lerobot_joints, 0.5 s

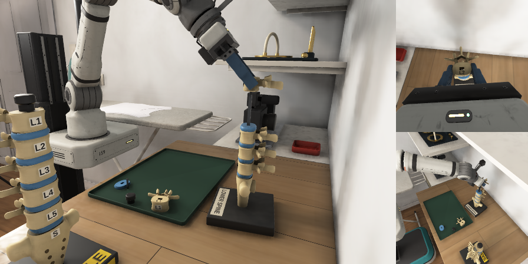R joints 21 28 80 33 41 128, 748 -181 1122, 65 13 -75, 20 -98 0, 43. Torso joints 455. Camera 875 -694 1163, -41 87 -28, 90 43 1
{"j1.pos": 21.2, "j2.pos": 27.5, "j3.pos": 79.6, "j4.pos": 32.7, "j5.pos": 41.3, "j6.pos": 128.3, "grip.pos": 39, "t1.pos": 454.7}

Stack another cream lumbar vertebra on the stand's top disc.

{"j1.pos": 21.2, "j2.pos": 27.8, "j3.pos": 80.8, "j4.pos": 33.7, "j5.pos": 40.0, "j6.pos": 126.9, "grip.pos": 37, "t1.pos": 454.7}
